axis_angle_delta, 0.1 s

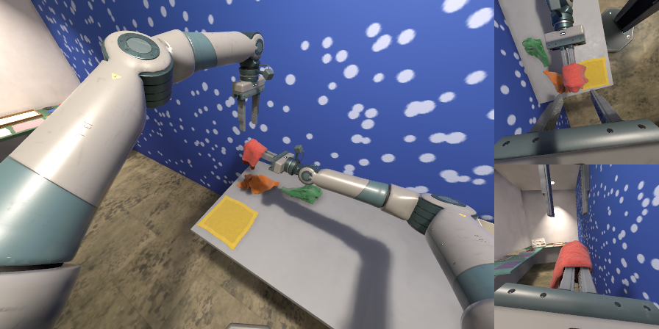R 754 2 421, 58 82 0, 80 -56 -21, 8. L 758 29 543, -1 0 -100, -82 58 1, 68. Base. Head 3 40. Camera 143 3 852, 76 4 -65, 5 -100 0

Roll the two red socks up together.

right position: -0.1 0.1 0.1
left position: 0.0 0.0 0.0; rotation: -0.74 -0.67 0.05 0.1
base: 0.0 0.0 0.0
head: 0.0 0.1
